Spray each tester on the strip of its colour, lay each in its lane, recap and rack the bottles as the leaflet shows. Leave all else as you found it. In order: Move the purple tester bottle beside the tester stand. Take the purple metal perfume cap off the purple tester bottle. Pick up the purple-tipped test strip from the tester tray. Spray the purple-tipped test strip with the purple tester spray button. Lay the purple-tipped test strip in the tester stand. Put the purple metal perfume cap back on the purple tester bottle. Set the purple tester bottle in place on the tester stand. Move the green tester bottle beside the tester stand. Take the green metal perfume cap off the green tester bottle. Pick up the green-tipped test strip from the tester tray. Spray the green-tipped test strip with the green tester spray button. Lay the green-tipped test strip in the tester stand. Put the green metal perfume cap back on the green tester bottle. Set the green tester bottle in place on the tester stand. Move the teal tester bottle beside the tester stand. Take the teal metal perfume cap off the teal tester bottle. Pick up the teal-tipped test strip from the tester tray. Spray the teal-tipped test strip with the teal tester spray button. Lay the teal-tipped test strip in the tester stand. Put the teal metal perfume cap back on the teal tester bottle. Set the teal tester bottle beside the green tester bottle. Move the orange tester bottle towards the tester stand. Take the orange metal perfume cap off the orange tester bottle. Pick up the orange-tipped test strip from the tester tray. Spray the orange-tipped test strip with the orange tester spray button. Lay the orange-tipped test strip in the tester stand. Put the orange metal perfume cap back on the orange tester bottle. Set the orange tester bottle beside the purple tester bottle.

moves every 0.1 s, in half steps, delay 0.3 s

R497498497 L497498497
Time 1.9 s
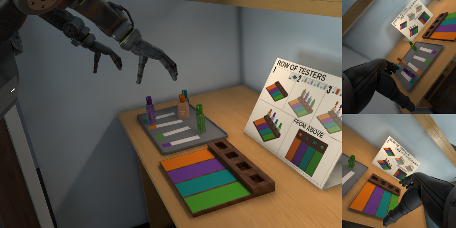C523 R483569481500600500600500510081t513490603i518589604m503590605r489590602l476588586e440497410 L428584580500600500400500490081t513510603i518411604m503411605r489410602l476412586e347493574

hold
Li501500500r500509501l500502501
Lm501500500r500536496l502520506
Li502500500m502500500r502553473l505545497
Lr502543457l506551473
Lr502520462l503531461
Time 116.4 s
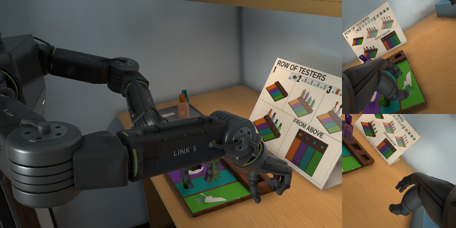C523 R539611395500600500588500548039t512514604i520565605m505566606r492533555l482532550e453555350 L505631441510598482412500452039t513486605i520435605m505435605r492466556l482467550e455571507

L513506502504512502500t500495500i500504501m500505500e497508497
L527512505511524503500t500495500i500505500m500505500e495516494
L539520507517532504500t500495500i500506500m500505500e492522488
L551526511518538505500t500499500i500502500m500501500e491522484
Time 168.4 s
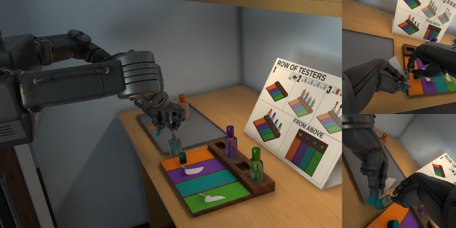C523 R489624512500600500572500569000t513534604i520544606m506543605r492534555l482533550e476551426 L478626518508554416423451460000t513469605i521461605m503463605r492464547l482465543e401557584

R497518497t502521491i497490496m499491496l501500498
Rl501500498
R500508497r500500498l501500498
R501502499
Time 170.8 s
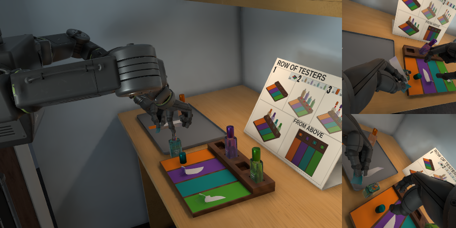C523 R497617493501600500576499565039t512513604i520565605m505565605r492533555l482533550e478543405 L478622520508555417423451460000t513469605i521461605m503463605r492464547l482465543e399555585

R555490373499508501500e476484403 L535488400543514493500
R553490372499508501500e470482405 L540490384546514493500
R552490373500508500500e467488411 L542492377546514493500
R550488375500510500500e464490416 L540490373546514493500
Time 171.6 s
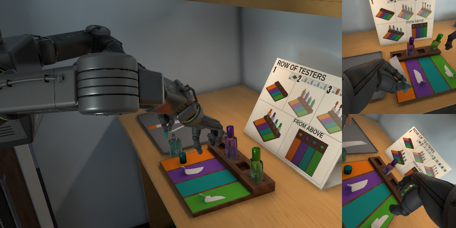C523 R516614451500600501582500557039t512513604i520565605m505565605r492533555l482533550e469539372 L487618493501585447415473455000t513469605i521461605m503463605r492464547l482465543e434552566

R550490380499508499500e465504450 L534496381546514493500e582458329
R546488387500510500500 L531498395543514493500e560466338
R536490407500508500500 L523514419537512493500e538486367
R527492429500508500500 L515538443527510494500
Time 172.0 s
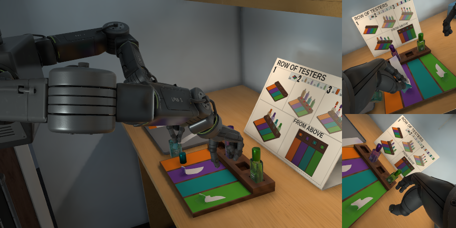C523 R525612429500600500585500553039t512513604i520565605m505565605r492533555l482533550e462539361 L495618473500596471410487458000t513469605i521461605m503463604r492464547l482465543e452547540

R517494460 L507568472516506496500
R509496481 L502588490
L497584500
L497566503e501542480
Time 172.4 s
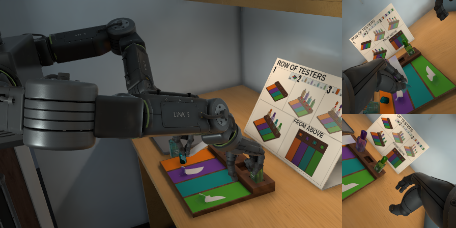C523 R532611413500600501587499549039t512513604i520565605m505565605r492533555l482533550e458541355 L499621459502600492407499462000t513469605i521461605m503463604r492464547l482465543e457548520

L496538501e501522486
Le500510492
hold
hold
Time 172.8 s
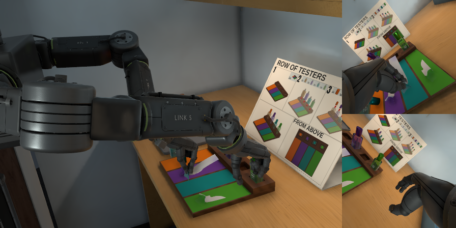C523 R533611412500600501587500548039t512513604i520565605m505565605r492533555l482533550e458541355 L500635459502600494407500463000t513469605i521461605m503463604r492464547l482465543e458555517

hold
hold
hold
hold
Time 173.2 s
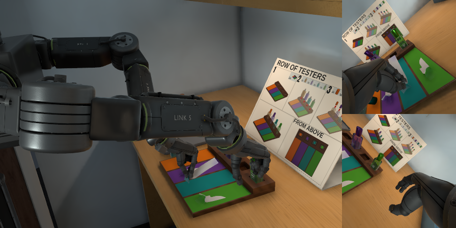C523 R533611412500600501588500548039t512513604i520565605m505565605r492533555l482533550e458541355 L499636459502600493407500463000t513469605i521461605m503463604r492464547l482465543e458555517

R496496504 L498498504
R495496507 L498498507
hold
hold
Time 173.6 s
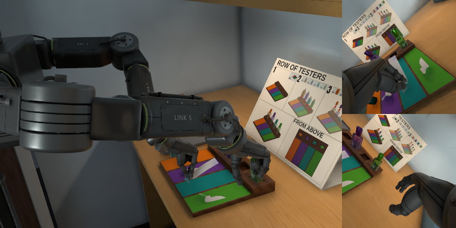C523 R533611412500600501588500548039t512513604i520565605m505565605r492533555l482533550e458541355 L499636459502600493407500463000t513469605i521461605m503463604r492464547l482465543e458555517

hold
hold
L497512500500494500500
L497524500500490500500e498536489
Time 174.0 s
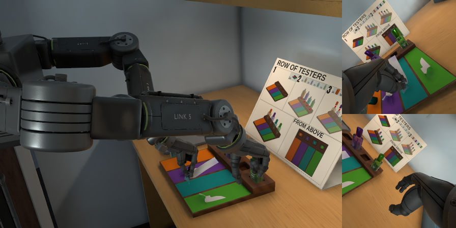C523 R533611413500600501587500548039t512513604i520565605m505565605r492533555l482533550e458541355 L499636459502600493407500463000t513469605i521461605m503463604r492464547l482465543e458555517

L501536501500488500500e495550491
L507538505e493550495
L508534506e493544495
L508526506i496506497e494532497
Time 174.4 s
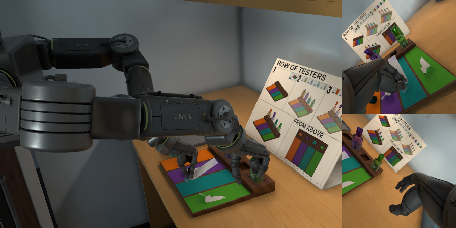C523 R533611412500600501588500548039t512513604i520565605m505565605r492533555l482533550e458541355 L499638459502600493408500460000t513469605i521461605m503463604r492464547l482465543e457560516

L504516504t501490496i498500500m502500499r500500501l500500501e496524498
Lt500506499i500487502m502486501r500501503l500501503
L494500500t500516500i500476501m501474502r500502507l501503505
L492498500t499520500i501477501m501478501r500501504l501502505
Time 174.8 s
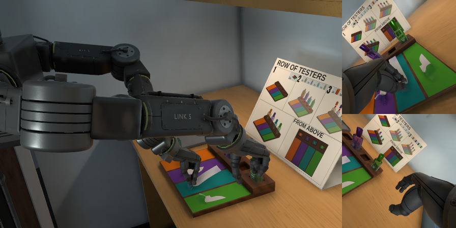C523 R533611413500600501588500548039t512513604i520565605m505565605r492533555l482533550e458541355 L501644460502600494409499458000t513469605i521461605m503463604r492464547l482465543e456566516

L490498498t500513500i499485498m501484500l500501504
Lr500500502
L493500498
L492500500m500499500
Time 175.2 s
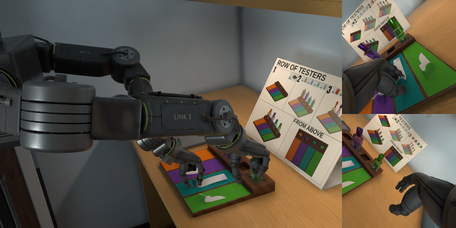C523 R533611412500600501587500548039t512513604i520565605m505565605r492533555l482533550e458541355 L501645460503600494409500458032t513484605i521439607m505439606r492466552l482467548e456566517

L490498498r500500501
hold
L493492498
L493484498r500501501
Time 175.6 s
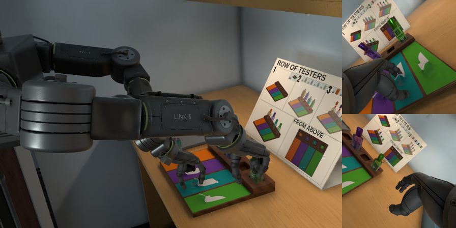C523 R533611412500600501588500548039t512513604i520565605m505565605r492533555l482533550e458541355 L500645459503600494409500458039t513486604i520435605m505434606r492466554l482467550e456566516

L494470500
L496454501e507462502
L497442503e510446496
L497440503e508440500
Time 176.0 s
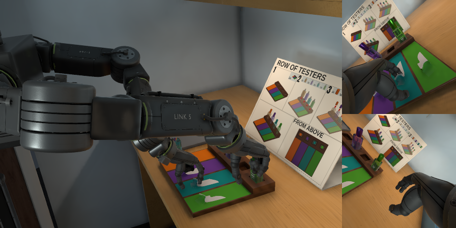C523 R533611412500600501587500548039t512513604i520565605m505565605r492533555l482533550e458541355 L499643459503600493409500458039t513487604i520435605m505434606r492466555l482467550e456565517

L499450501e506452497
L499464501e505464493
hold
hold
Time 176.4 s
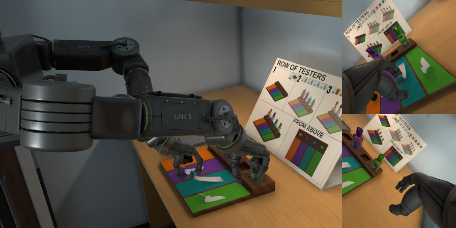C523 R533611412500600501588500548039t512513604i520565605m505565605r492533555l482533550e458541355 L499634459503600493409500458039t513486604i520435605m505434606r492467556l482467550e458556517

hold
hold
R493500510499494499500 L497484503
R488504522499488499500 L497470503e501470499
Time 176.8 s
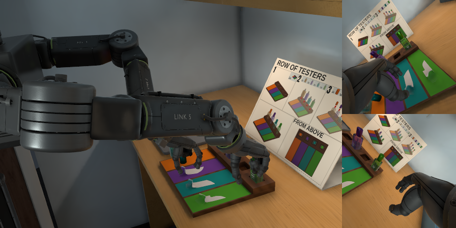C523 R533611412500600501587500548039t512513604i520565605m505565605r492533555l482533550e458541355 L499631459503600494409500458039t513486604i520435605m505434606r492467556l482467550e458553517

R477510546500476500500 L497458511e500450500
R468514568500466500500 L498456524e498448513
R455520590500458500500 L498464551503500500500e494460535
R449524607500456500500 L498478575503502500500e489472559
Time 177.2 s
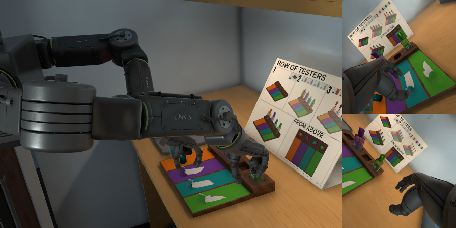C523 R532611414501600500585499552039t512513604i520565605m505565605r492533555l482533550e459541356 L499628459503600493409500458039t513486604i520435605m505434606r492467556l482467550e458549517

R444524617500454500500 L497486600501504501500e481476586
R443526618500454500500 L498490619501504501500e473478598
R441526619500454500500 L499490629501504501500e465474603
R442528617500454500500 L498490633e456486609
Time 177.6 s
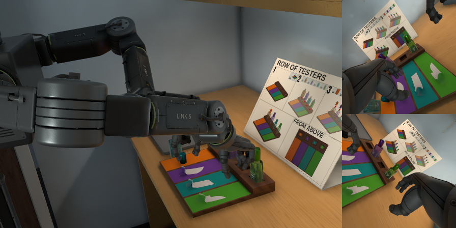C523 R525615429500600500571500571039t512513604i520565605m505565605r492533555l482533550e464542362 L499623467503600494409500458039t513486604i520435605m505434606r492467556l482467550e456542526

R442528617501456501500 L496490631503504500500
R443528618501456501500 L496490631
R443528618503456500500e535534579 L499490632504504502500
R443526618501454499500e531534586 L499490632503504503500e431502593
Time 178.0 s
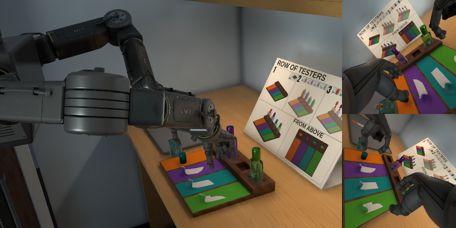C523 R516620449500600499549500587039t512513604i520565605m505565605r492533555l482533550e471545373 L499621489502600495408500460039t513486604i520435605m505434606r492467556l482467550e449539545

R443526615501454499500e525540589 L498490630e424518592
R443526615500454500500e520546590 L496490631501504501500e417522590
R445526611500456500500e515550593 L496490631503504500500
R449524604501456499500e509552590 L496490631e421516568
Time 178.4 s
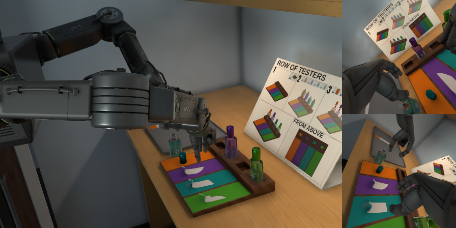C523 R507625470500600500524500597039t512513604i520565605m505565605r492533555l482533550e476550387 L499620511501600496407500463039t513486604i520435605m505434606r492467556l482467550e437539562

R457520583503460500500e501550575 L498490630503504500500e423516555
R468512562503466500500 L498488630e429512547
R480508537503478500500 L499488629503504500500e435514538
R491502517501488499500 L498488627e438516533
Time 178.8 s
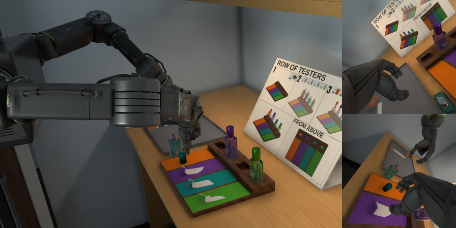C523 R498630488500600499498501600039t512513604i520565605m505565605r492533555l482533550e478558402 L499618534501600497406500465039t513486604i520435605m505434606r492467556l482467550e423542574

L498490627503504500500
L498490627
L499488629503504500500
L498488627
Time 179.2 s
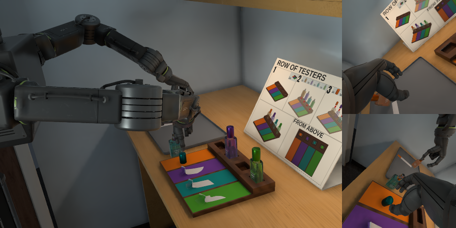C523 R495631495500600500485500599039t512513604i520565605m505565605r492533555l482533550e478561407 L499617556501600498406500467039t513486604i520435605m505434606r492467556l482467550e411544581

L497488617503504500500e486498505
L497490600
L498490575
L499492550503502500500
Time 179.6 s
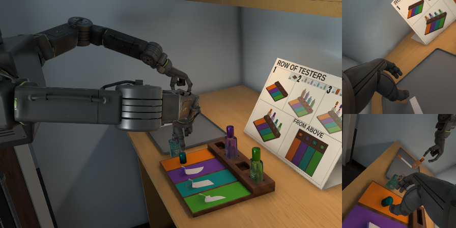C523 R495631495500600500484500599039t512513604i520565605m505565605r492533555l482533550e478561407 L499615579500600498405500469039t513486604i520435605m505434606r492467556l482467550e406545583

L499494525
hold
hold
hold
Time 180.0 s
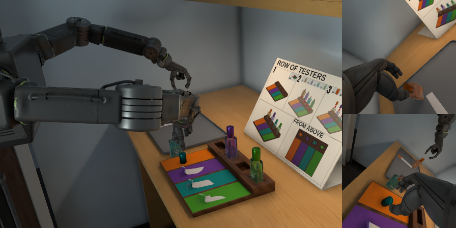C523 R495631495500600500484500599039t512513604i520565605m505565605r492533555l482533550e478561407 L499614592500600499404500471039t513486604i520435605m505434606r492467556l482467550e405545583

hold
hold
hold
hold
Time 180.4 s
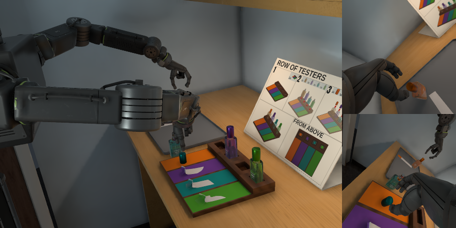C523 R495631495500600500484500599039t512513604i520565605m505565605r492533555l482533550e478561407 L499614592500600500404500471039t513486604i520435605m505434606r492467556l482467550e405545583

hold
R499500496 L499498493
hold
hold
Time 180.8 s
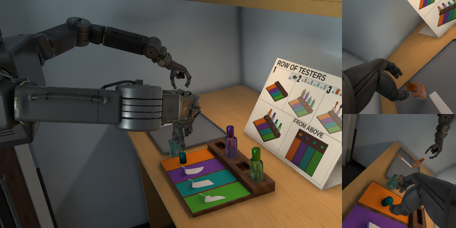C523 R495631495500600500484500599039t512513604i520565605m505565605r492533555l482533550e478561407 L499614592500600500404500471039t513486604i520435605m505434606r492467556l482467550e405545583

R497498497
R497498497
L497498497
hold
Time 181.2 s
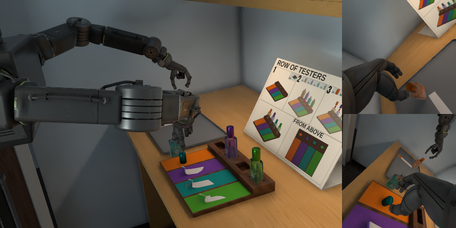C523 R495631495500600500484500599039t512513604i520565605m505565605r492533555l482533550e478561406 L499614592500600500404500471039t513486604i520435605m505434606r492467556l482467550e405545583

R497502497
R499510499
R499522499
R499540499
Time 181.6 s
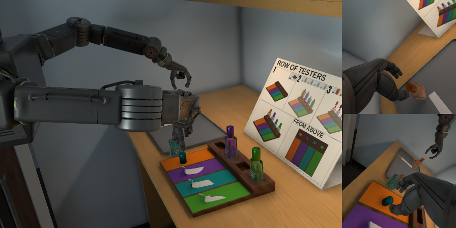C523 R495631495500600500484500599039t512513604i520565605m505565605r492533555l482533550e478561406 L499614592500600500404500471039t513486604i520435605m505434606r492467556l482467550e405545583

R497550497
R497546497
R499532496t501505500i500496500m500496500
R500518497
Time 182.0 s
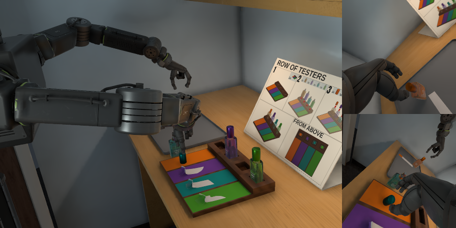C523 R495636495500600500484500599039t512513604i520565605m505565605r492533555l482533550e477566407 L499614592500600500404500471039t513486604i520435605m505434606r492467556l482467550e405545583

Rt500505500i500496500m500495500
R499502499t500504500i500496500m500495500
Rt500503500i500496500m500496500
Rt500503500i500496500m500495500
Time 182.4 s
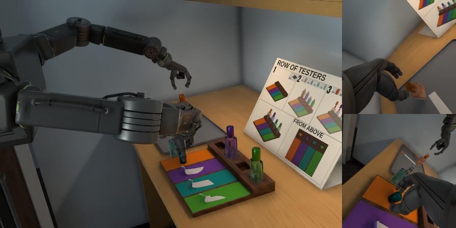C523 R495642495500600500484500599032t513517604i520561605m505562605r492533555l482533550e476569408 L499614592500600500404500471039t513486604i520435605m505434606r492467556l482467550e405545583

Rt500503500i500496500m500495500
Rt500504500i500496500m500495500
Rt500504500i500496500m500495500
Rt500499500i500496500m501500500
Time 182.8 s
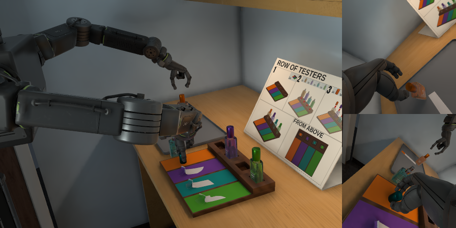C523 R495642495500600500484500599023t513521604i520557605m505556605r492533555l482533550e476569408 L499614592500600500404500471039t513486604i520435605m505434606r492467556l482467550e405545583

R497494497t500501500i500501500m500499500
R497484497t500508498i499499499m500497498r500500499l500500499
R497472497t501514497i499497499m499494498r500500498l500500498
R499464499t501516496i499493498m500492497r500500497
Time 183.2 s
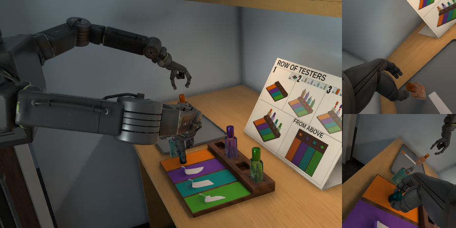C523 R495642495500600500484500599020t513521605i520553605m506553606r492533555l482533550e476569408 L499614592500600500404500471039t513486604i520435605m505434606r492467556l482467550e405545583

R497466497t501514496l501500498
Rt501514496i499492498m500491497r500500498l501500498
R499488499t501512496i499493498m499493497r500500498
Rt500509498i499495499m499494498r500500498l500500498
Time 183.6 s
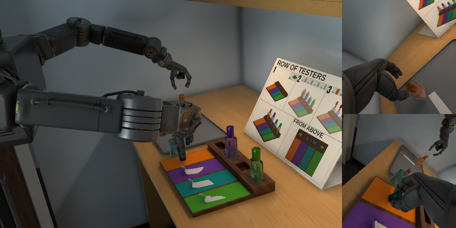C523 R495638495500600500484500599017t513524604i520554605m505553605r492533553l482533548e477566407 L499614592500600500404500471039t513486604i520435605m505434606r492467556l482467550e405545583

Rr500500498l500500498
Rm500495498r499500498
R497498497t500511497r499501498l500501498
R497488497e503488503
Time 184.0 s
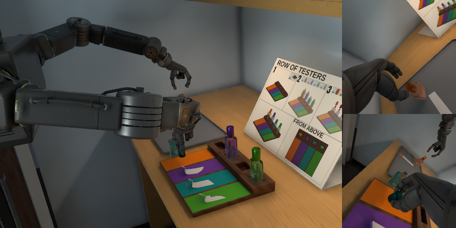C523 R495636495500600500484500599017t513523604i520553605m505552605r492533551l483533546e477565407 L499614592500600500404500471039t513486604i520435605m505434606r492467556l482467550e405545583

R497472497
R499444499
R497420503r500501499l500501499
R492416518
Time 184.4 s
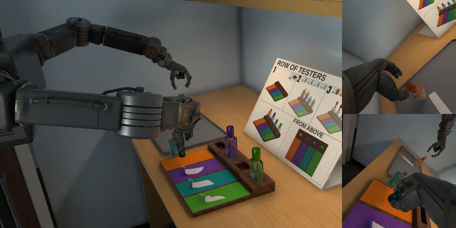C523 R495635495500600500484500599017t513523604i520553605m505552605r492534548l482534544e477563407 L499614592500600500404500471039t513486604i520435605m505434606r492467556l482467550e405545583

R486430538
R478458561e499474552
R474484578501500499500
R474500573
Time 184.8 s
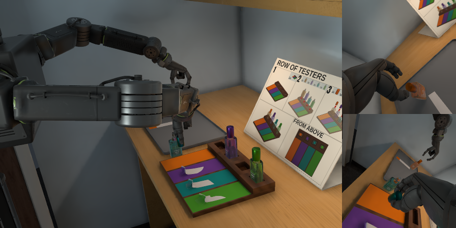C523 R494623497500600500484500599017t513523604i520553605m505552605r492535548l482535543e478556407 L499614592500600500404500471039t513486604i520435605m505434606r492467556l482467550e405545583

R479504554t500512497i499494498m500494498r500501499
R487502531t501513496i499493498m500493497
R492500512t500510497i500495498m500495498
Rr500501500
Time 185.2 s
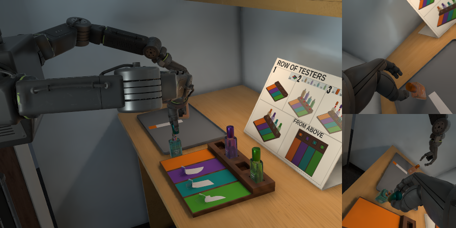C523 R491620509501600500484500599017t513523604i520553605m505552605r492535547l482535543e478555418 L499614592500600500404500471039t513486604i520435605m505434606r492467556l482467550e405545583

R496498498501500499500
R497498497
hold
hold
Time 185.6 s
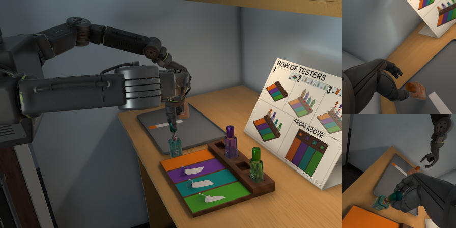C523 R490620512501600501484499599017t513523604i520553605m505552605r492536547l482535543e477555420 L499614592500600500404500471039t513486604i520435605m505434606r492467556l482467550e405545583

hold
hold
R499506499499502499500
R497512500497502497500
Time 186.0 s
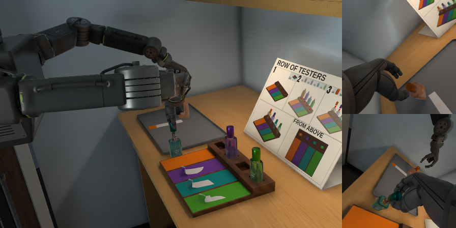C523 R490620512501600501484499599017t513523604i521553605m505552605r492536547l482535543e477555419 L499614592500600500404500471039t513486604i520435605m505434606r492467556l482467550e405545583

R497524500
R497530500
R497532497
R497530497t501511498i499496499
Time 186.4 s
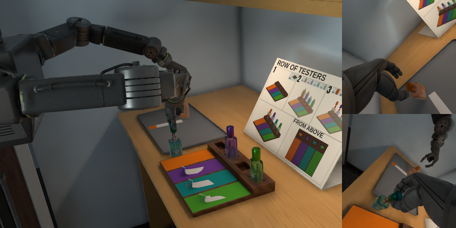C523 R490621512502600500485500599017t513523604i521553605m505552605r492536547l482535543e477556420 L499614592500600500404500471039t513486604i520435605m505434606r492467556l482467550e405545583

R497524497
R497520497
R499510499
hold
